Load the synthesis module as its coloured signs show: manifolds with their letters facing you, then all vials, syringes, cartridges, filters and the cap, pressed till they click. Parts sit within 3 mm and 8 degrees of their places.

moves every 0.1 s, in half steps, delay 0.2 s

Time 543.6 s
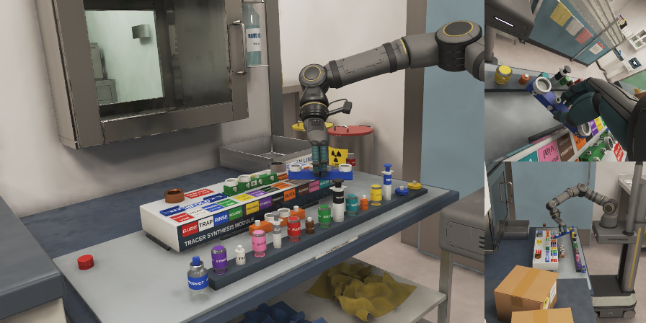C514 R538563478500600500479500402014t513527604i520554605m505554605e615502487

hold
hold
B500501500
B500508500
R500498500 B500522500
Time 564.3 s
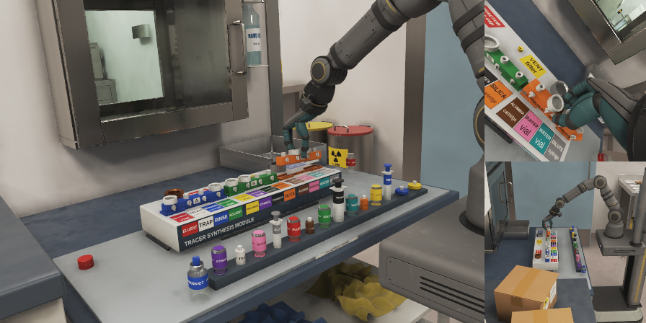C514 R530560504506600493436509577014t512521605i519548606m505548605e588472435

R500510500
hold
hold
Ri499489496m499486492
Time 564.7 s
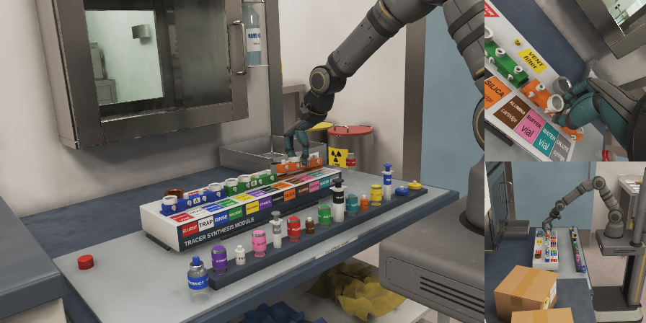C514 R530564504506600493439509578014t512521605i519548606m505548605e586473436

hold
hold
R498500504512500498500
R495502507523500496500
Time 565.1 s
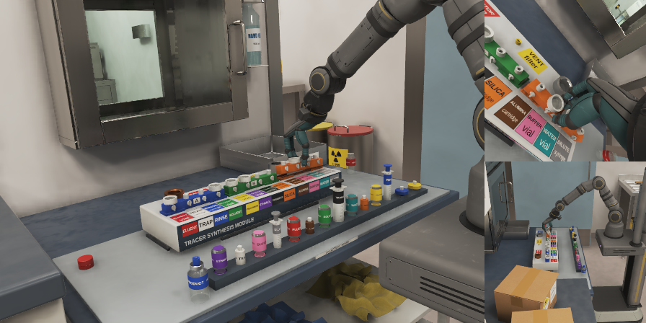C514 R530564504506600493439509578014t512521605i520548606m502547605e586473436

R494502505524498498500
R497504503
R501508502
R501512502
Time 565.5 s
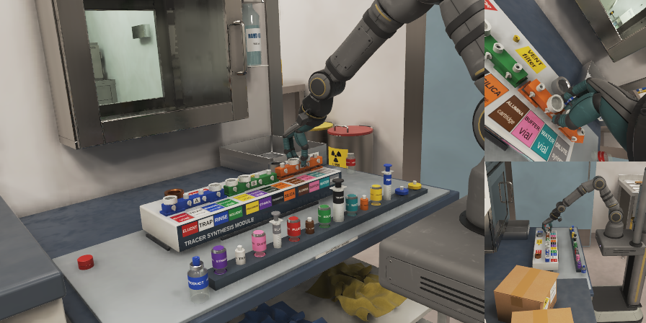C514 R529565505507600503438502579014t512521605i520548606m501547605e583473433

R500510500
R500506500
hold
hold
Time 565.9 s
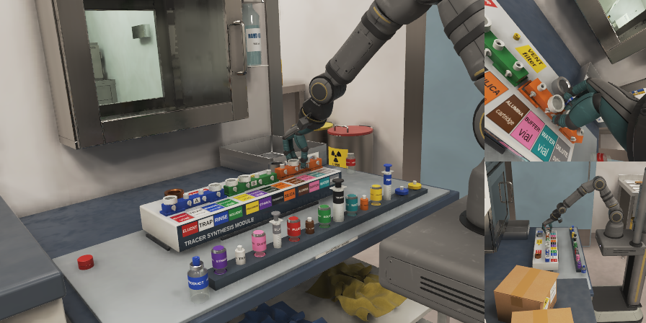C514 R529566505507600505438500579014t512520605i520548606m501547604e582473433

R500500500
R500496500
R500494500499496498500
R499494498500492500500t500525491i497489495m503486492
hold
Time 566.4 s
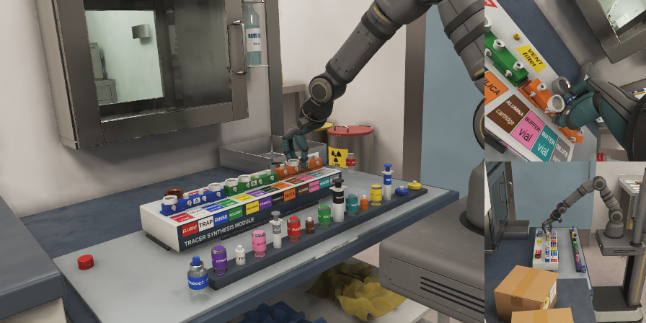C514 R529566505507600505438500579014t512520605i520548606m501547604e582473433

R500502500
R500506503t501525492i499490496m501487493
R498510501
R500508500
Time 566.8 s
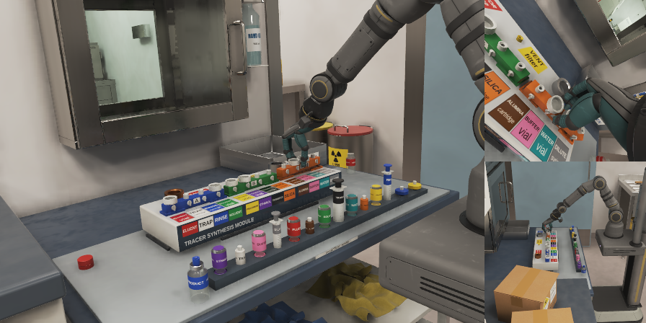C514 R529565505507600505435500576014t510520605i519547605m504547605e583473433

Rm497489495
hold
hold
R501506502t504525492m500487493
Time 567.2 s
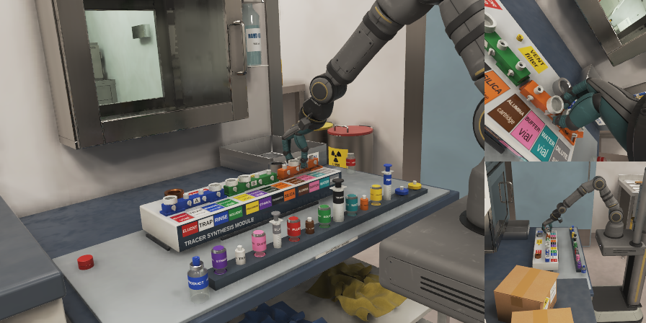C514 R529566505507600506435500576014t510520605i520546605m507547605e583473434

hold
hold
R501500502
R500496500499502498500
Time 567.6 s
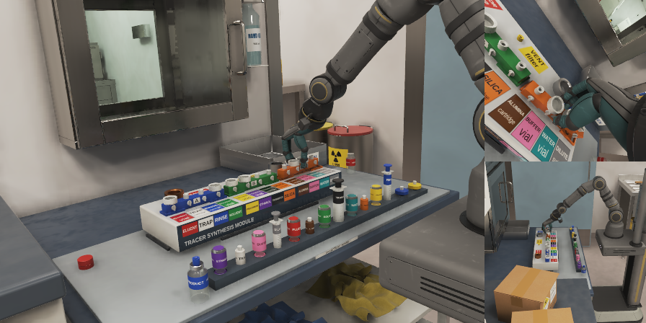C514 R528566505507600506435500576014t510520605i520546605m505547605e583473434

R501494502499514498500
R501494502500526500500
R501496502500524500500t504525492
R501500502
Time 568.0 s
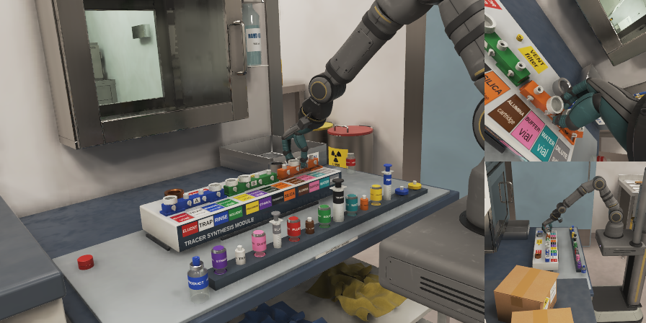C514 R529566505507600505437501578014t511520605i520546605m506547605e582473433

R501506502500504500500
R501510502
Rt504526491
R503506500
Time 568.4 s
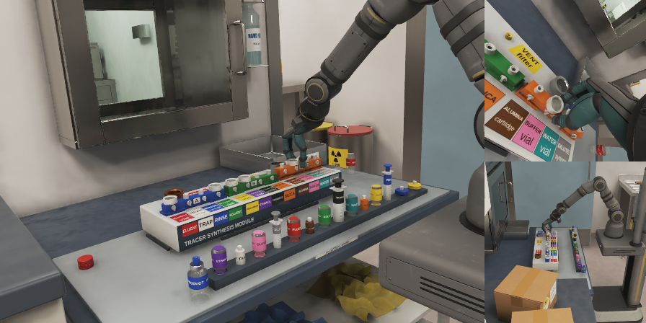C514 R529565505508600504446501584014t511520605i520546605m506547605e578473430

hold
hold
R500500500
Rt506528490i497489495m498485492
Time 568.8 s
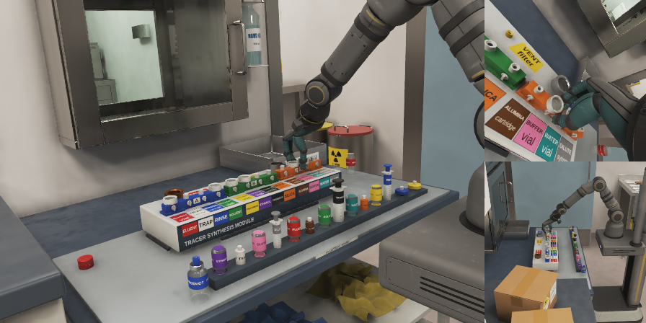C514 R529567505508600504445501584014t511521604i521547605m506548605e578473431

R500508500t506530489i497488495m498484491
R503516500
R503526500
R503532500
R503532500t504530488m500486493
hold
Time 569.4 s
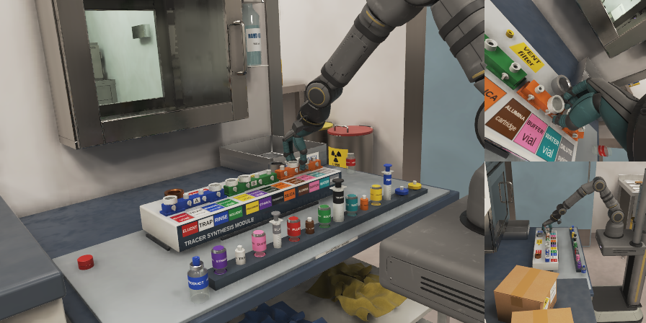C514 R529567505507600505445500584014t511520604i521546605m504547604e577473431

hold
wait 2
R506510501t503516496i498494497m503493497
R503498500t500500501i500499500m500499500
R503496500t500499500i500501500m499501500
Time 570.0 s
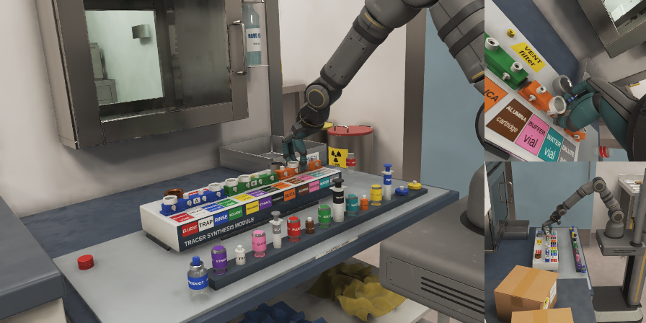C514 R528568505507600505445500584014t509520604i520545605m501547604e576474431

R502496499t500499500i500501500m499501500
R503498497t500499499i500502499m499502499
R503498497t500498500i500503500m499503500
R503498497t502494500i501514500m500511500
